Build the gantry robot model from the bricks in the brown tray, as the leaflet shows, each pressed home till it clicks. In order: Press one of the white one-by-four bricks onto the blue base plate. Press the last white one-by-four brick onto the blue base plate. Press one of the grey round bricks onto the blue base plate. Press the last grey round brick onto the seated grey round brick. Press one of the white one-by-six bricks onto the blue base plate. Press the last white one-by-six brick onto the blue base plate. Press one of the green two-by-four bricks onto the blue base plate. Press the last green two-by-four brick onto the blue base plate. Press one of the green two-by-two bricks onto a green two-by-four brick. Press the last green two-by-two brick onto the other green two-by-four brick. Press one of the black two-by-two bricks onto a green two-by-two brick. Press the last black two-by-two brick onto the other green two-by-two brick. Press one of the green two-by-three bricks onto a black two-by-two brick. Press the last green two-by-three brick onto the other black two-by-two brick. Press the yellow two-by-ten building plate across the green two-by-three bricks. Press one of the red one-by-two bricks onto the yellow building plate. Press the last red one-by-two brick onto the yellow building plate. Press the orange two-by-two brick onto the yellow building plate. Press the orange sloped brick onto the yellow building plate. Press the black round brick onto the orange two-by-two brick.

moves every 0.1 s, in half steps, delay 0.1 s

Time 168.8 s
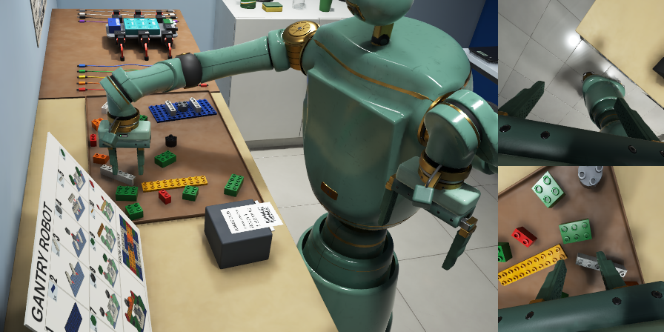C534 R444674482502600501401502486048e473634546 L580629392501600500434501575110e649595382

R477502396497462504500
R481500419497470504500
R485500448497482504500
R492500478499492504500
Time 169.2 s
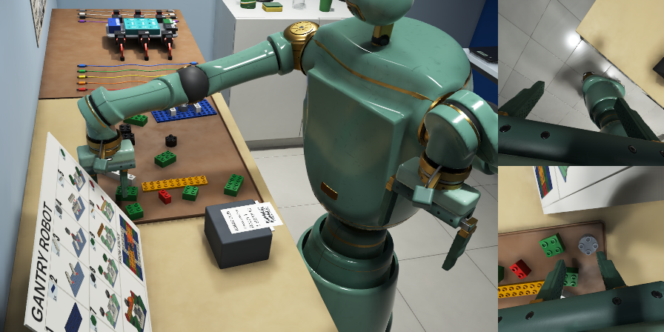C534 R440674460501600500409501459048e478630519 L580629391501600500434501575110e649595382

hold
hold
hold
hold
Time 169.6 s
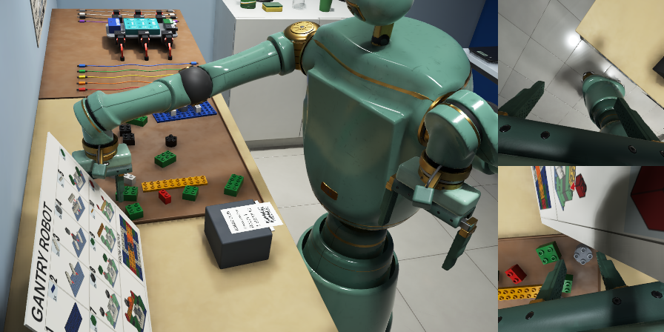C534 R439674457500600500410500456048e480628515 L580629392500600500434500575110e649595382

hold
R500500502
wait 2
R498514502500498500500
R494528501500496500500
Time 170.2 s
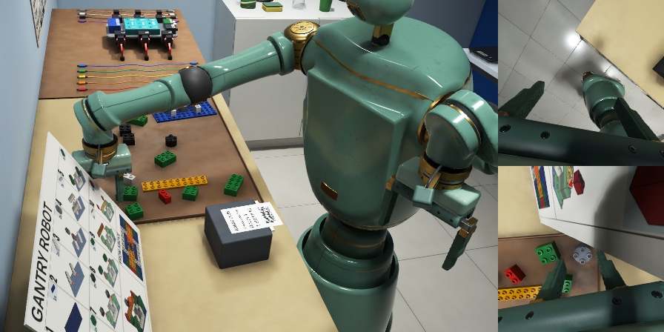C534 R438674457500600500410500456048e480628516 L580629392500600500434500575110e649596382

R496528499
R498522500
R500514500
R502508500
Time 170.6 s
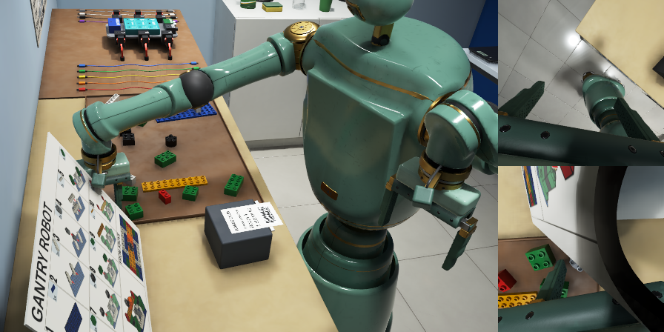C534 R438680457500600500411500455048e481630515 L580629392500600500434500575110e649596382

hold
R500500502
hold
R500498500500498500460
